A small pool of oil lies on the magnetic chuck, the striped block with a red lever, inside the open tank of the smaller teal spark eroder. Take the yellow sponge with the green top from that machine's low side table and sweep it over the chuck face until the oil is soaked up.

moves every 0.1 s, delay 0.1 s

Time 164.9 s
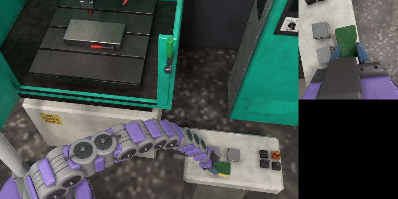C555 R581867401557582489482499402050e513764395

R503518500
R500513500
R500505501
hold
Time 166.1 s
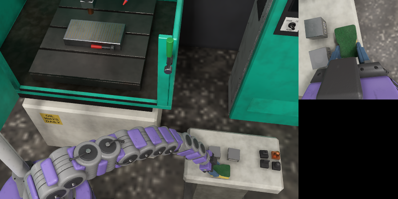C555 R582875401558581489482500402050e512775394

hold
R499499499500500500534
hold
hold
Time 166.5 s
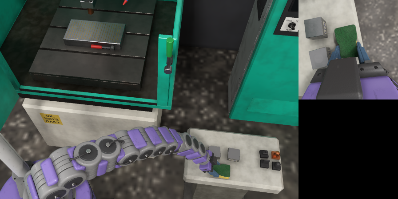C555 R582875401558581489482500402058e512776394

hold
hold
hold
R496494499
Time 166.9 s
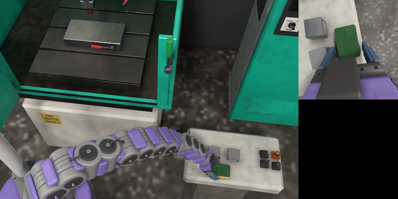C555 R582875401558581489482500402084e512776394

R490485500
R484474502500500500510
R481465503
R479461502
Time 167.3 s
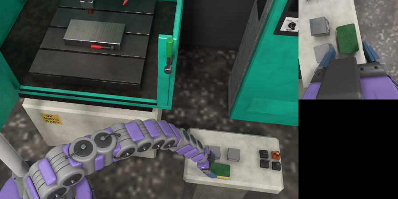C555 R578868402558581490483500402092e511768396

R478457501
R479455501
R479455501
R482464500
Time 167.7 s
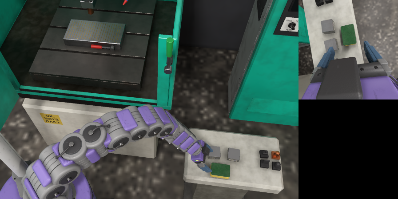C555 R570850404559580490483500401094e507748399

R490481498
R497495497500501501500
hold
hold
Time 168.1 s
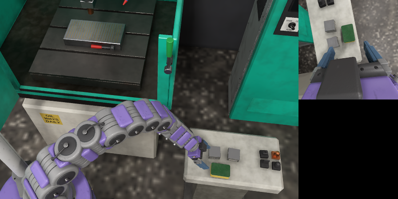C555 R566843404558581490482500402094e504738399

hold
R500498499
R500497499
hold
